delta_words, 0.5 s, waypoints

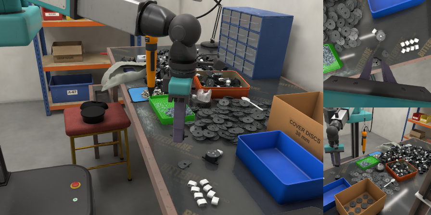R 54 376 628, 0 100 0, -17 0 -98, 31. Camera 1196, 1 43 90, 100 -2 0

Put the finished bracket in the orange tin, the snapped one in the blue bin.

R right 127 up 28 near 21 ccw 34 close 31
